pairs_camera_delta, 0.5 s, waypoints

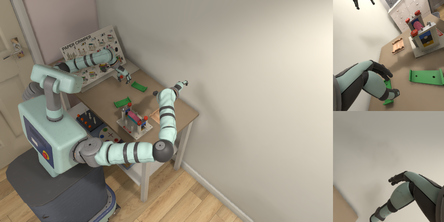R 73 -106 1442, 19 25 95, 54 -83 11, 81, tips 13 -10 103, 18 89 104, 3 90 105. L -272 -189 1703, -9 63 77, -97 -22 6, 31, tips 13 -17 105, 20 -61 105, 5 -62 105. Base. Camera 1363, 9 -62 -78

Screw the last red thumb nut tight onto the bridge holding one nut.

R: position x=+0 y=+0 z=+0 index index_x=+0 index_y=+0 index_z=+0 | L: position x=-41 y=-86 z=+138 rotation rx=+2.5 ry=-13.0 rz=-15.9 grip=+1 thumb thumb_x=+0 thumb_y=+0 thumb_z=+0 index index_x=+0 index_y=+0 index_z=+0 middle middle_x=+0 middle_y=+0 middle_z=+0 | base forward=+0 left=+0 turn_left=+0.0
